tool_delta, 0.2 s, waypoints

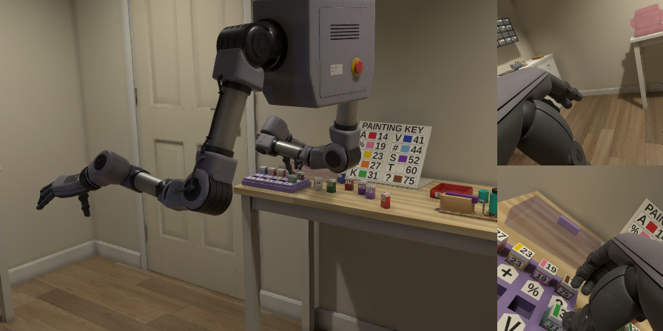R 153 490 2096, 11 98 16, 62 -19 76, 30, tips 15 24 125, 22 68 126, 5 69 125, -11 40 63, -27 39 55. L -517 450 1544, -30 87 39, 94 34 -5, 96, tips 15 12 123, 26 -105 124, 5 -106 125, -16 -106 122, -40 -102 103. Base. Camera 572, -1 22 98, 100 3 0

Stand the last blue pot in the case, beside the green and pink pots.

R480538498497497509499t500500500i500500500m500500500r500500503l500499503 L500500500 B500500500
